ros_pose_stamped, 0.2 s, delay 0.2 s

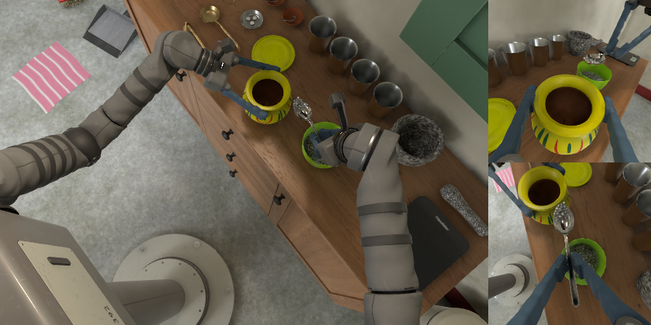R 640 -26 937, 15 43 -89, 98 -21 6, 7. L 642 157 896, 51 -75 -42, -83 -56 0, 115. Camera 311 -148 1772, 18 22 -96, 76 -65 -1
right_pose: {position: {x: 0.6404, y: -0.0263, z: 0.9365}, orientation: {x: -0.752, y: -0.616, z: -0.201, w: 0.123}}
right_gripper: {position: 0.0074}
left_pose: {position: {x: 0.6420, y: 0.1565, z: 0.8959}, orientation: {x: 0.745, y: -0.395, z: 0.475, w: 0.251}}
left_gripper: {position: 0.1146}

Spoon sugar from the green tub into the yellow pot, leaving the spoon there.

right_pose: {position: {x: 0.6340, y: 0.0471, z: 0.9453}, orientation: {x: -0.727, y: -0.655, z: -0.190, w: 0.083}}
right_gripper: {position: 0.0000}
left_pose: {position: {x: 0.6422, y: 0.1565, z: 0.8956}, orientation: {x: 0.746, y: -0.395, z: 0.474, w: 0.251}}
left_gripper: {position: 0.1070}
